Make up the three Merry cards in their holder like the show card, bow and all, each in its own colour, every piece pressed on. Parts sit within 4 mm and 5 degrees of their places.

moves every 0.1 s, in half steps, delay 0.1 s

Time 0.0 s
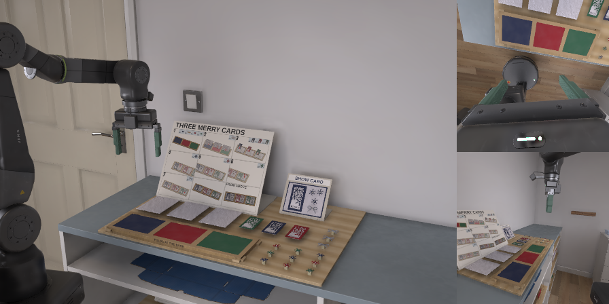C517 R432611607500600500598500479110e366526547

hold
B500497498
B500488494
R502500499 B500476488
B499464482
B499454477
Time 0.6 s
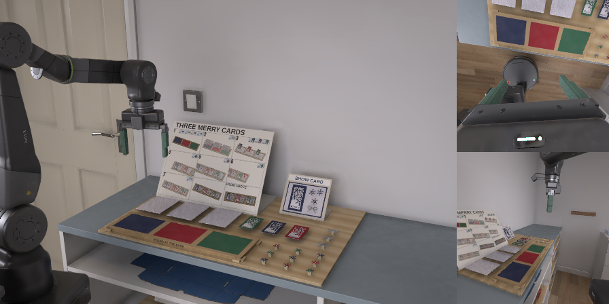C517 R440611603500600500597500476110e371526546

B498445473
B498439470
B498436468
B498435467
B498435468
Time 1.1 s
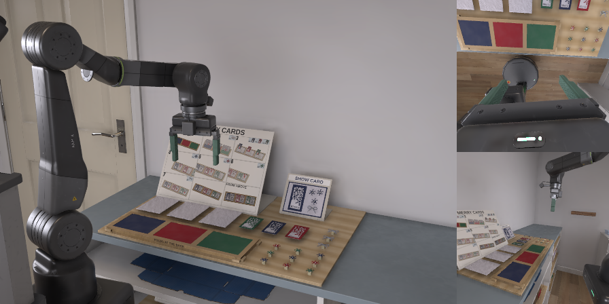C517 R483611583500600500594500465110e409526534

B498438470
B498444472
B498452475
B499461480
B499471486
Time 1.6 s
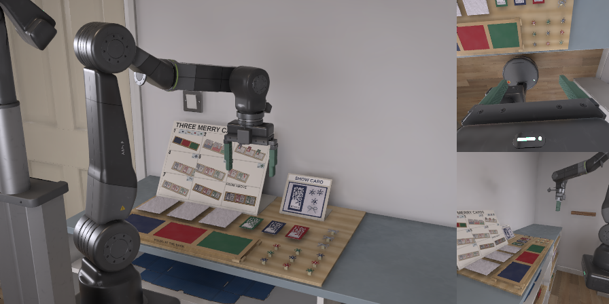C517 R513611564500600500590500456110e433526523

B500483492
hold
hold
hold
hold
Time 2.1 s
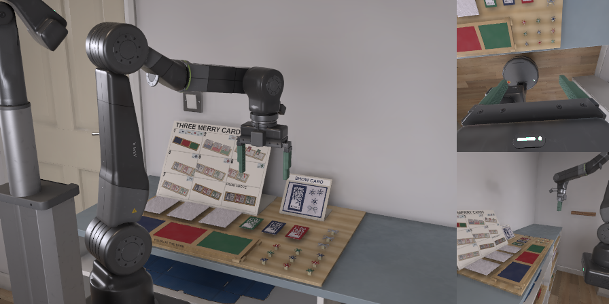C517 R519611560500600500589500454110e441526519

hold
hold
hold
R493506517500500500460
R486514536
R479526558
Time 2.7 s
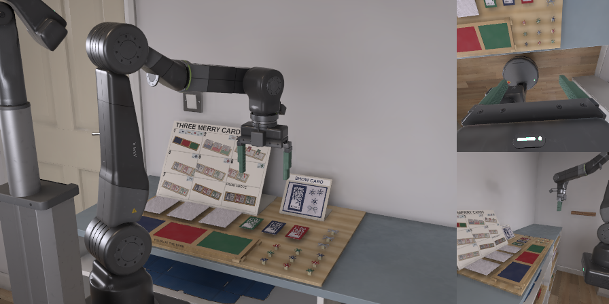C517 R519612561500600500589500454110e441526520

R475536575
R473540582500500500514
R472542583
R470546582
R470548582
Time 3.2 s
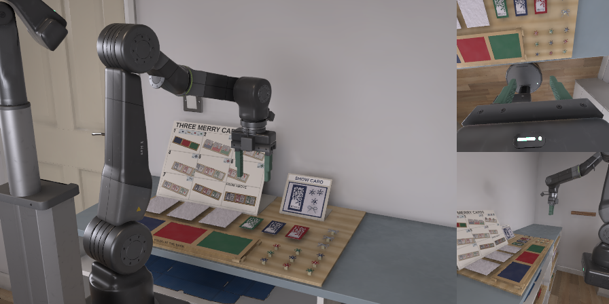C517 R513621580500600499589500454070e446527528

R470550582503498500500
R472550583
R473552582
R473556582
R470558582
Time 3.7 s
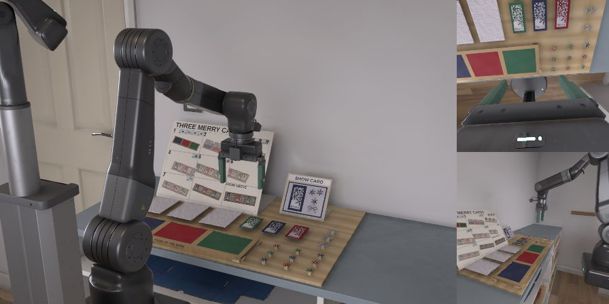C517 R505637605500600500589500455109e452532547

R470560582
R472560580
R472562580
R473564582
R473568582
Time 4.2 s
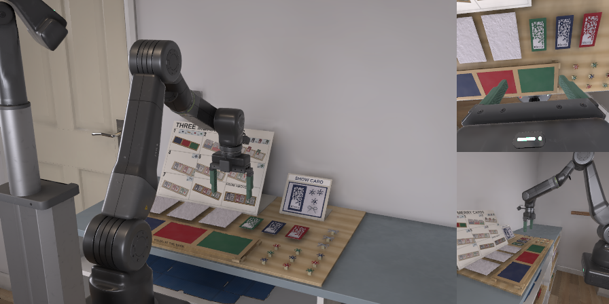C517 R497653627500600500589500455109e455542568

R472570580
R472568577
R475562569
R481554557
R487538540
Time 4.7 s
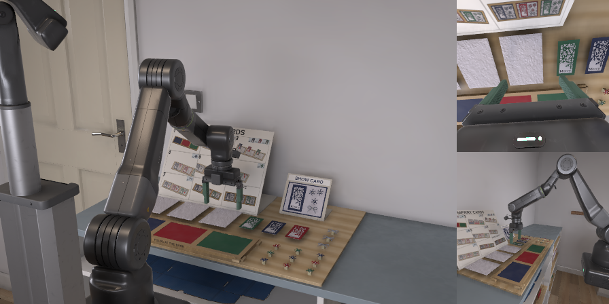C517 R490672648500600500589500455109e455556586

R491524524
R495510510500498500500
hold
hold
hold
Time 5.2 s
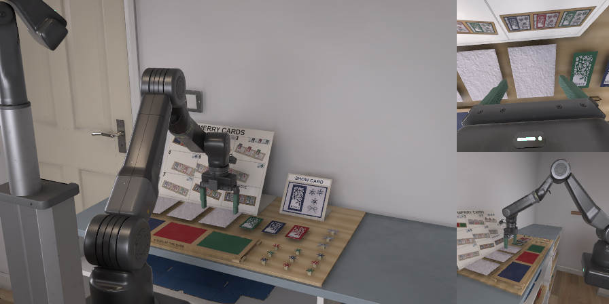C517 R488676653500600500590500456109e454559590

hold
hold
R500498497
hold
R500498497
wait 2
R503514500502502499500
R504530502503504500500
R504532502
R503522500
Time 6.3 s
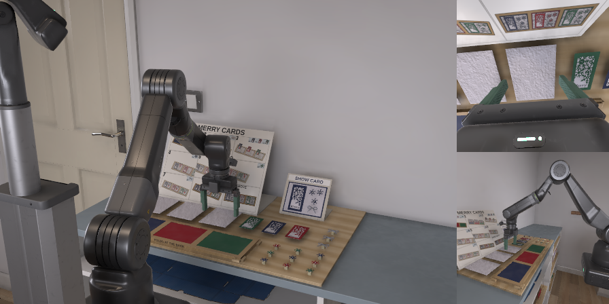C517 R489681653500600501589500454109e455561592

R500510497
hold
hold
R499498498500500500491
hold
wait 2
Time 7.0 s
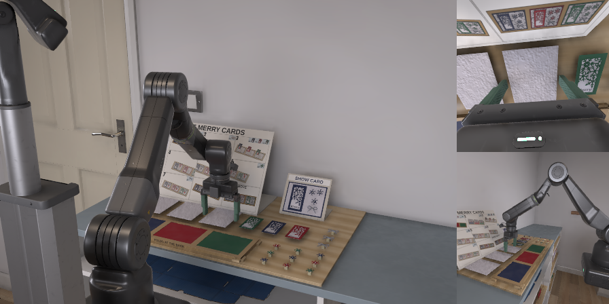C517 R489683653500600501589500454109e456562592

hold
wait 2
R500488500
R500480497500502500500
R501478489500514500500
R500482479500530500500
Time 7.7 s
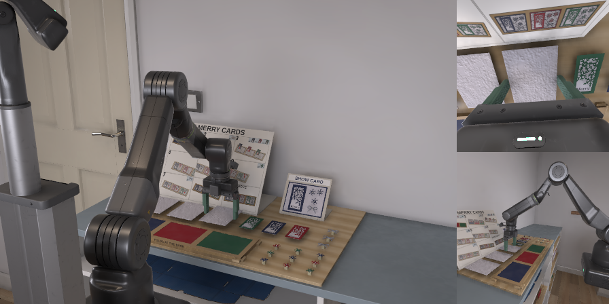C517 R489680653500600501588500453101e455560591

R502484469500536500500
R503488460500536500500
R503490458500536500500
R503492458500536500500
R503494458500536500500
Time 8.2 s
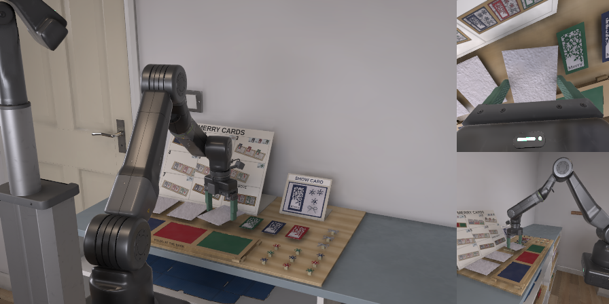C517 R490677645500600501571500429101e455556586

R504494456500536500500
R503494455500536500500
R503494455500536500500
R502496456500536500500
R503498458498536501500
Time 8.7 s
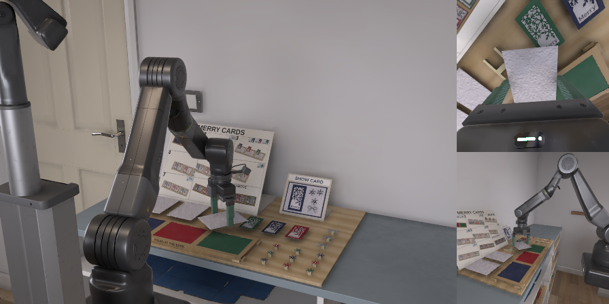C517 R491676633500600501540501408101e456549578

R503500458498536501500
R504500456500536500500
R503500455499536498500
R502502456499536498500
R503504458500536500500
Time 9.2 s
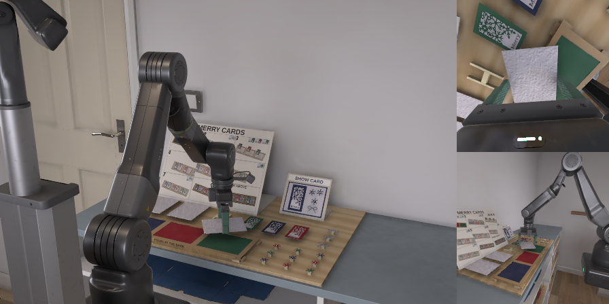C517 R492676622500600500510500400101e456547574

R503504458500536500500
R503506455500536500500
R502506456500536500500
R502506463500536500500
R502506469500534500500
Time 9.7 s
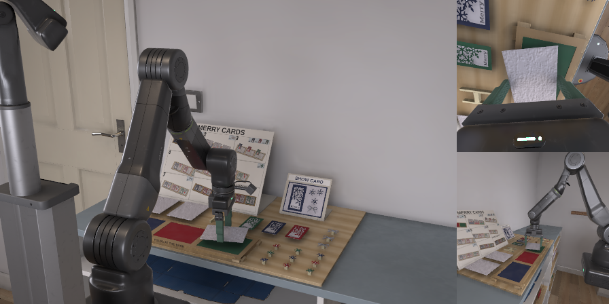C517 R493678611500600500476500403101e458544570

R500506476500528500500
R500502484500520500500
R499500493499510498500
hold
R499500498500500500500
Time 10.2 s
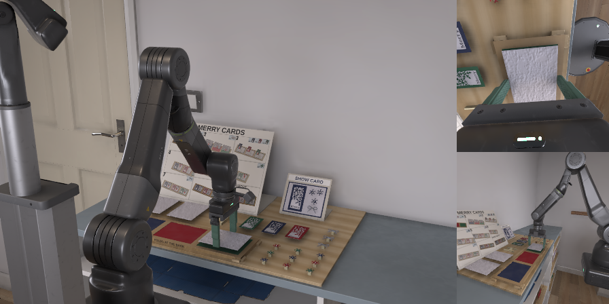C517 R493679606500600499455500411101e458543569

hold
hold
R498506501
R498512501
R497512500
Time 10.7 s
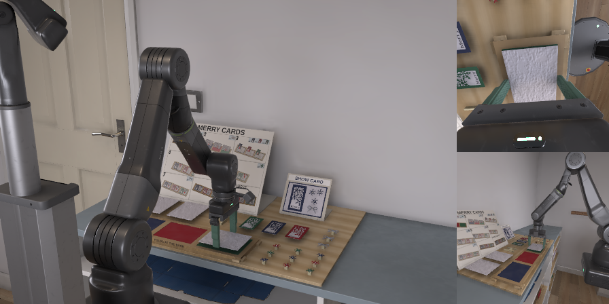C517 R493680606500600500455500411101e459544570

R499508498502500499505
R499502498
hold
R499498498
hold
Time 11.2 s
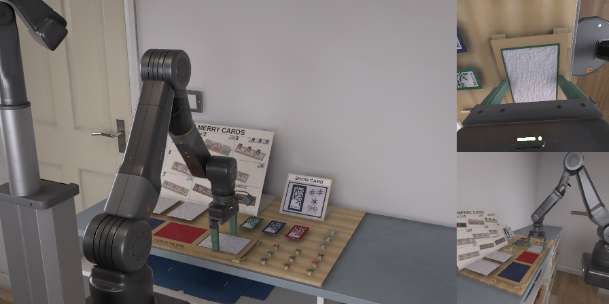C517 R493682606501600500455500411106e459545571

hold
R499494498
R499490498501500502460
R499490498501500502460
R500496497500502500460
hold
R499500498500500500500
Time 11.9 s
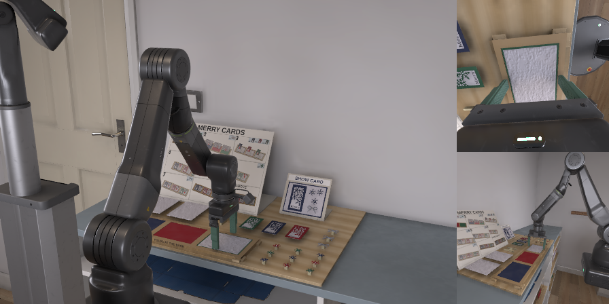C517 R493680606500600500454500411106e459544570

R499498498500500500460
R499498498500500500478
hold
hold
hold
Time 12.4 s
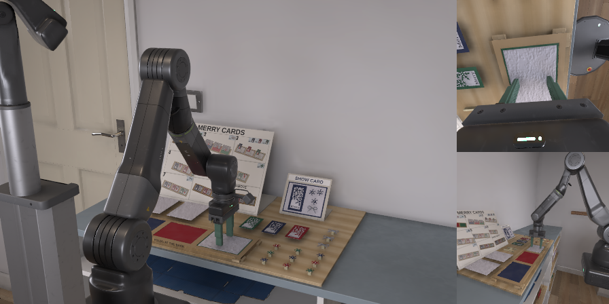C517 R493681606500600500454500411047e459544570

hold
R500502497
R500506497
R499508498
R499506498
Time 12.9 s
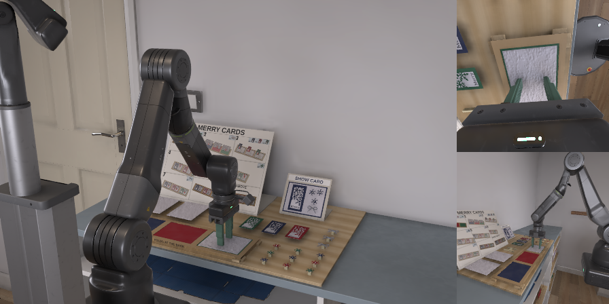C517 R493682606500600500454500411044e459545571

hold
hold
R499492498
R498482501500498500540
R494472511500484500540
R486470520500470500540
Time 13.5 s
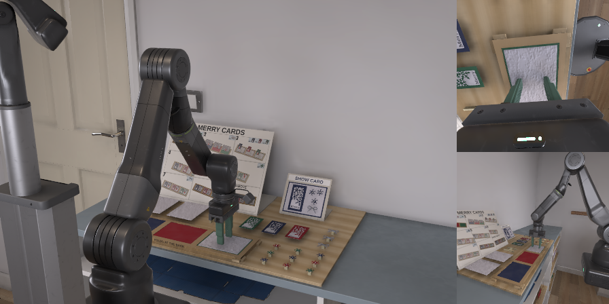C517 R493679607500600500458500409055e458543569

R479474534500464500540
R474480546500464500533
R471484552500464500500
R469488553500462500500
R471490552500462500500
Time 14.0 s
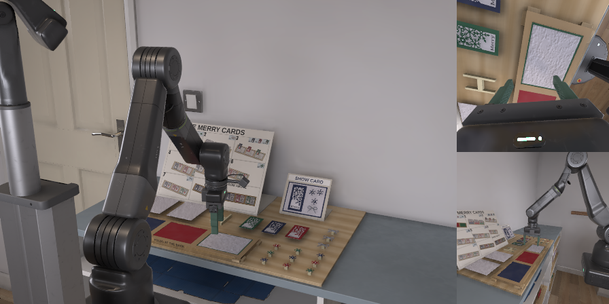C517 R487674618500600500488500401090e454543570

R471492552501464502500
R471492552501464502500
R469494553502464499500
R471496552502464499500
R470498550500464500500
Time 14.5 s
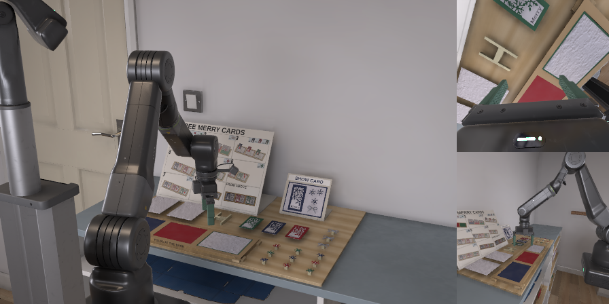C517 R479672633501600500522500403109e449546576

R471500552501464502500
R471502552501464502500
R471502552500464500500
R471504552500464500500
R471506552500464500500
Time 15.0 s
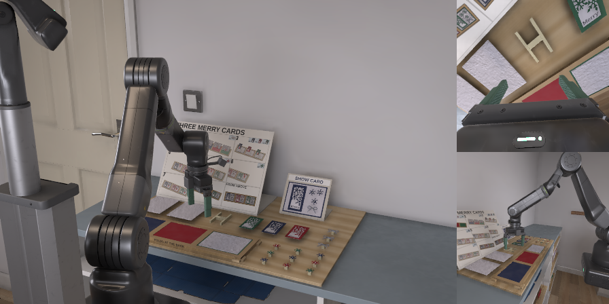C517 R471673647500600500554500416109e445551583

R471508552501464502500
R471508552501462502500
R472508551500462500500
R474510544500464500500
R479510537503466500500
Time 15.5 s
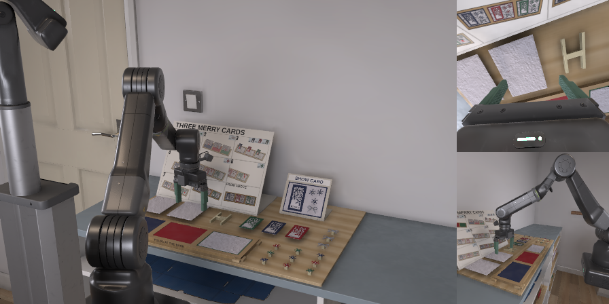C517 R463675662500600500579500439109e441559592

R487506525503472500500
R492502515500480500500
R494502505500490500500
R498500501
hold
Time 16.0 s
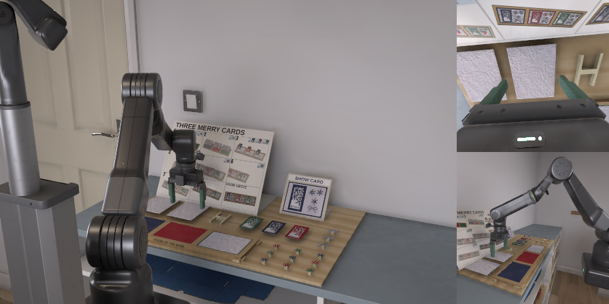C517 R460677667500600500590500455109e439563596

hold
R503512500
R504524502500502500500
R504526502
R502518499
